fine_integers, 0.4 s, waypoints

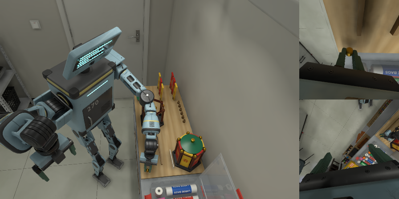R 379 -453 592, 0 0 -100, 0 100 0, 110. L 536 -78 50, 14 -31 -94, 91 42 0, 20. Base. Camera 801 -552 1273, -36 60 -72, 83 55 4
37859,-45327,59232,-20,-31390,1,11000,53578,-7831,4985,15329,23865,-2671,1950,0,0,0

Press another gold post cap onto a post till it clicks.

37851,-45291,59238,-21,-31390,7,11000,46723,658,14417,18812,21543,-3250,0,2,-4,0
